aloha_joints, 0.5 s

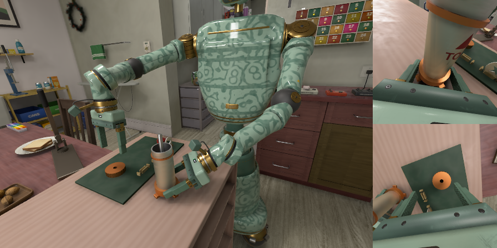R joints 76 38 -70 67 102 -100 -113, 603 -311 115, 11 3 -99, -18 -98 -5, 91. L joints 50 -3 -55 43 -96 26 -69, 612 -116 23, 47 -77 -42, -85 -53 1, 71. Torso joints 353. Base. Camera 960 111 379, -85 -37 -38, -38 92 -6
[0.876, -0.052, -0.965, 0.754, -1.677, 0.452, -1.200, 0.64, 1.322, 0.671, -1.224, 1.164, 1.783, -1.750, -1.973, 0.83, 0.353, 0.000, 0.000, 0.000]

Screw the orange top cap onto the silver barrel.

[0.877, -0.051, -0.965, 0.754, -1.676, 0.454, -1.200, 0.56, 1.292, 0.570, -1.235, 0.908, 1.788, -1.762, -2.057, 0.83, 0.354, 0.000, 0.000, 0.000]
